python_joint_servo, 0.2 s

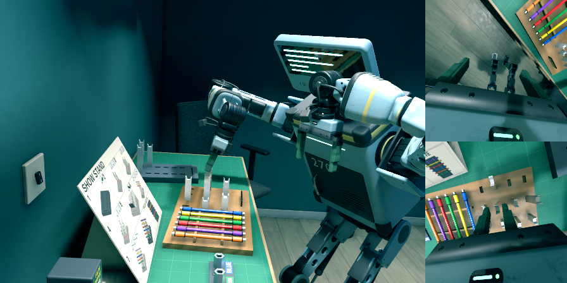R joints 143 45 -104 120 -95 90 -72, 493 -226 152, 28 -19 -94, -58 -82 0, 26. L joints 153 42 -88 115 122 -101 76, 398 169 289, 0 0 -100, 0 -100 0, 110. Torso joints 353. Base. Camera 1175 856 601, -52 -81 -27, -85 52 6
right.servo_j([2.489, 0.791, -1.813, 2.095, -1.656, 1.572, -1.253])
right.gripper.move(0.026)
left.servo_j([2.666, 0.734, -1.540, 1.998, 2.122, -1.754, 1.325])
left.gripper.move(0.110)
torso.move(0.353)
base.move(0.000, 0.000, 0.000)

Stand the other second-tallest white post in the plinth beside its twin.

right.servo_j([2.460, 0.793, -1.828, 2.102, -1.694, 1.556, -1.242])
left.servo_j([2.666, 0.734, -1.540, 1.997, 2.121, -1.754, 1.324])
